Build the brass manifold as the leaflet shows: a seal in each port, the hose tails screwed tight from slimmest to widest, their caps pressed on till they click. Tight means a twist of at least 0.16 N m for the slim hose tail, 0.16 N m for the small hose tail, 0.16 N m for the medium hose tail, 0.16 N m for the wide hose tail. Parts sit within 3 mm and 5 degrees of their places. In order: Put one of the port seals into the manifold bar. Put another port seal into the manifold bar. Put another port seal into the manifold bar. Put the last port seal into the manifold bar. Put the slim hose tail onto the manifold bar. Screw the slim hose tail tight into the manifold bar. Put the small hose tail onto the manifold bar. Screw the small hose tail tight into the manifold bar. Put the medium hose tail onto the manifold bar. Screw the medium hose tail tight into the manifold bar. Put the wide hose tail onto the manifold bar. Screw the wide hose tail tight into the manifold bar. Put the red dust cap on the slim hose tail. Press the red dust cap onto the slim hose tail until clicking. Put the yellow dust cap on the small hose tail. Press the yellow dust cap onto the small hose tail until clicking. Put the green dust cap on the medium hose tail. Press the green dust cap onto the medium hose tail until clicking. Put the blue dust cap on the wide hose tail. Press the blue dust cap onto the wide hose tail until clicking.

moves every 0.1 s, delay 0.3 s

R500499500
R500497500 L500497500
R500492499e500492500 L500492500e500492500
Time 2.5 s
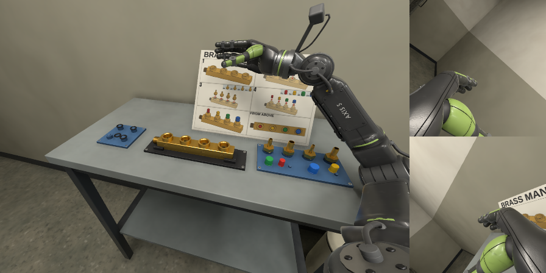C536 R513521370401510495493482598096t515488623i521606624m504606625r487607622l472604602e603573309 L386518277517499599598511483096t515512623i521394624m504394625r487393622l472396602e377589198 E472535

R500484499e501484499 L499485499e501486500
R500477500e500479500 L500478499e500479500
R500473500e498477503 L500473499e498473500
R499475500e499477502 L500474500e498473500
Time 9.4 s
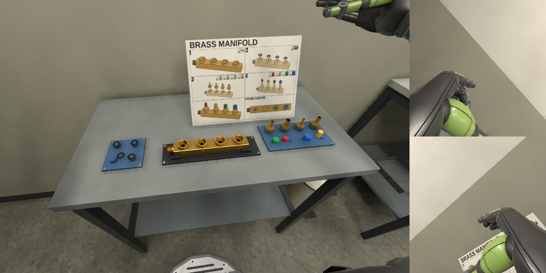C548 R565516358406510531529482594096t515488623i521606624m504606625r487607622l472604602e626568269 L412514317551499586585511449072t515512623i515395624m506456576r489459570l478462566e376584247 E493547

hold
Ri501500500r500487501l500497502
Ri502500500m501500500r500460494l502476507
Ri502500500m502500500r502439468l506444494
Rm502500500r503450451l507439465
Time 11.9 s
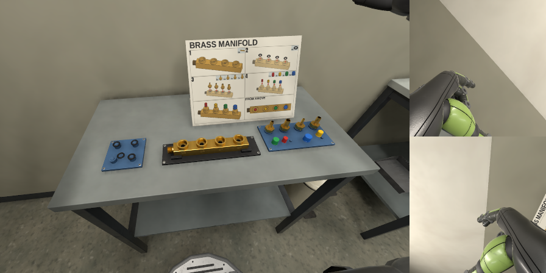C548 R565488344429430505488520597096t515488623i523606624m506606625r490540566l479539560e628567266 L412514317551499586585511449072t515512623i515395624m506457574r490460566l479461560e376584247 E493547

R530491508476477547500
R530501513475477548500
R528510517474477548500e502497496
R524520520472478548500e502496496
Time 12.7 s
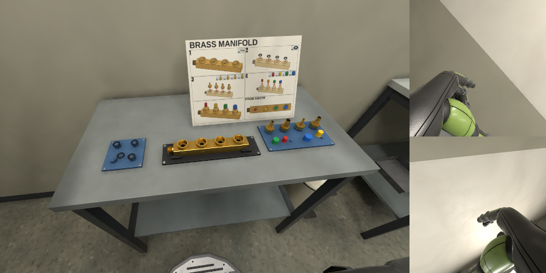C548 R592485354538427557414494550096t515488623i523606624m506606625r490540566l479539560e629565264 L412514317551499586585511449072t515512623i515395624m506457574r490460566l479461560e376584247 E493547

R495554510470489541500e502497496
R491557505469492538500
R488561501468495535500
R487562498469497530500
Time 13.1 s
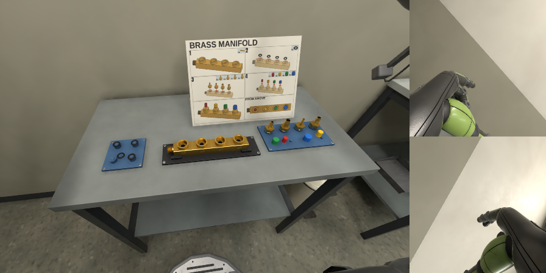C548 R595508362550491586421456542096t515488623i523606624m506606625r490540566l479539560e629564263 L412514317551499586585511449072t515512623i515395624m506457574r490460566l479461560e376584247 E493547

R487564496469498527500
R487562493470500523500
R488559489471501519500
R489552487473501515500
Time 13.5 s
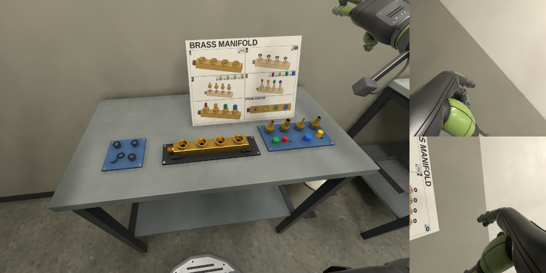C548 R589537363533552579443444561096t515488623i523606624m506606625r490540566l479539560e629566262 L412514317551499586585511449072t515512623i515395624m506457574r490460566l479461560e376584247 E493547

R491544487477501512500
R492534489482501509500
R494525490486501506500
R496514493491501504500
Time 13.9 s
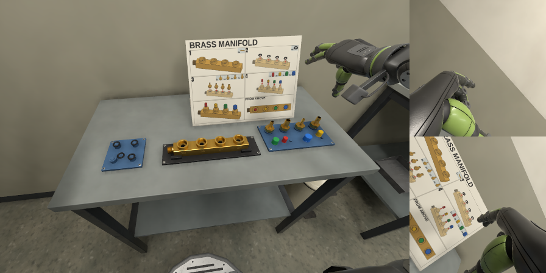C548 R583563357515586549458460582096t515488623i523606624m506606625r490540566l479539560e629568263 L412514317551499586585511449072t515512623i515395624m506457574r490460566l479461560e376584247 E493547

R499505497
R500500499
R500499499
hold
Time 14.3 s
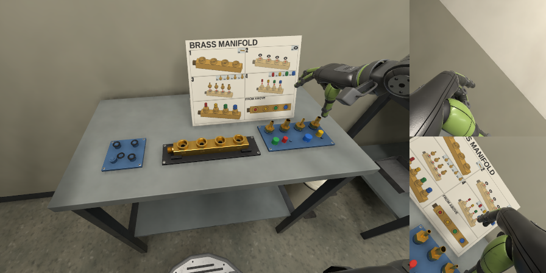C548 R580573353508594533462472588096t515488623i523606624m506606625r490540566l479539560e628569263 L412514317551499586585511449072t515512623i515395624m506457574r490460566l479461560e376584247 E493547

hold
Rt500501500i500499500m500499500 L500500499t500499501i500502501
Rt500512501i500485501m500488500 L501504500500502504500t500488501i500517499
R500501500 L503508502499504508500
R500502500t500514501i501487500m500488500 L505513503499507512500t500487501i500513495
R500503499t500511500i501489500m500488500 L507517503499509515500i501513483
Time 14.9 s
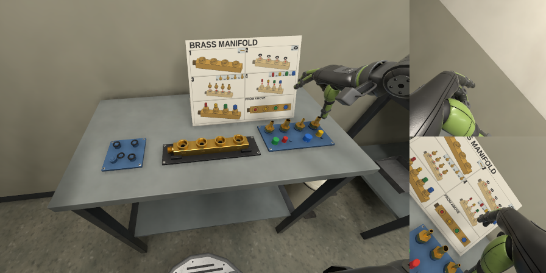C548 R580573353508594533462472588096t515488623i523604625m506605625r490540566l479539560e628569263 L412514317552500586585511449070t515512623i515396624m506457574r490460566l479461560e376585246 E493547

R499503499t500512500i500488500m500488500 L508519504499509517500t500496497i501511485
R499503499t500512500i500494500m500488500 L508519504499509517500t500494493i501509490
R499505500t500504500i500495500m500495500 L507518504499510517500t500489485i500502498
R500505500t500503500i500497500m500495500 L508518504499510517500t500489484i500504499
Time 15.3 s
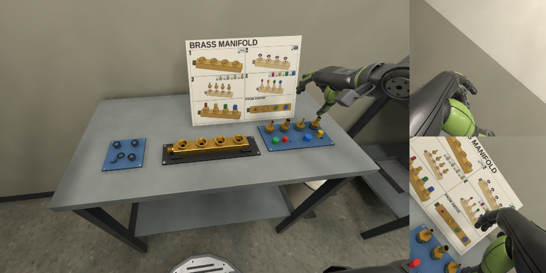C548 R581574353508594533462472588066t515506624i524585625m506588625r490540566l479539560e629569262 L415521318560512579575526440043t515497625i516421613m506457574r490460566l479461560e378591242 E493547

R500505499t500503500i500497500m500496500 L508518504499509517500t501490489
R500504499m500497500 L508519504498509517500t500500501i501503499l500500499
R500503500t500506499i500496499m500497499r500500499l500500499 L509519504498509517500t500493499i501510497m500500498r500500498l500500498
R499504500t500500499i500499500m500499500r500501500l500501500 L509519504499509517500t500497498i500502500m500499500r500500499l500500499
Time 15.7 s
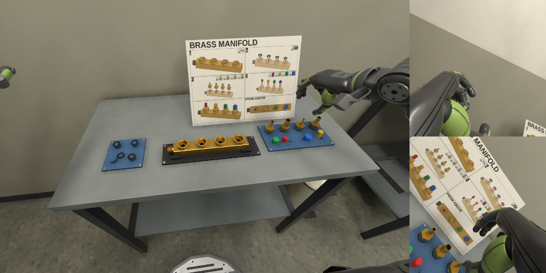C548 R580577353508594533462472588050t515513624i524578625m506579625r490540566l479539560e629569261 L419530320565529570557542430028t516484609i516426607m506457574r490460566l479461560e378594237 E493547

R499504500t499500500m501500500l500500501 L509519504499510517500t501490494i501506498m500500499r500500498l500500499
R500502499t500499500m500501500l500500501 L508518504499510517500t501500498i499494502m500500501r500500501l500500501
R500502499 L509519504499509517500m500500501
R500502499 L509519504499509517500t500503501i499495502
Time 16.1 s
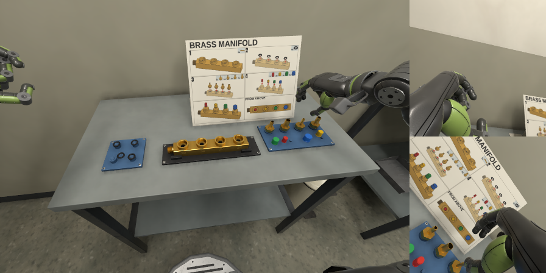C548 R580579353508594533462472588043t515517624i524576625m506576625r490540566l479539559e629570261 L423539322564547561534553422019t516478607i517432606m506456573r490460565l478461559e377591234 E493547

L509518504498509517500
R500500500 L510518504498509517500
L510519504499509517500
L510520504499510517500e496490507
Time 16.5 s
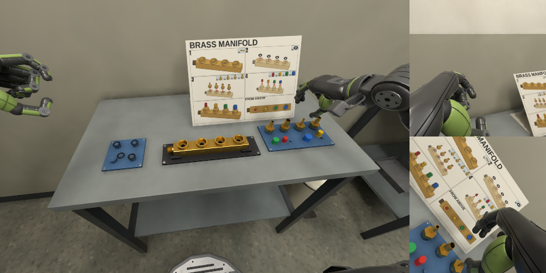C548 R580580353508594533462472588044t515517624i524576625m506577625r490541566l479539560e629570260 L427548323558564551509557418021t517478606i517428608m506456574r490460566l478461560e374587233 E493547

L509520504499510517500
L509520504499509516500
L510520503499509517500
L510521503499509517500
